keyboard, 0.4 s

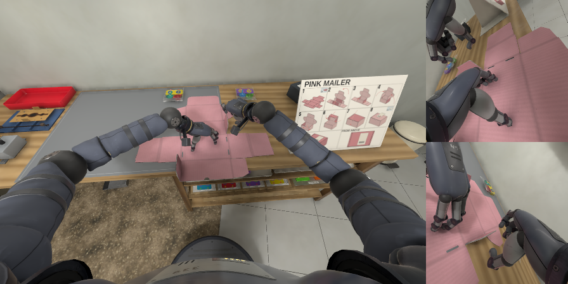R 81 491 521, 0 93 38, -65 -29 70, 34, tips 15 13 110, 15 80 111, 6 44 74, -10 40 66, -21 39 59. L -39 565 425, 1 100 1, -92 2 -39, 95, tips 16 9 124, 21 -98 126, 4 -104 124, -12 -101 121, -28 -99 105. Base. Head -2 52. Camera 580, 0 79 62, 100 0 0

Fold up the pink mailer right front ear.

R> d30 f9 s84 L> x15 thumb 1 2 0 index 0 -2 0
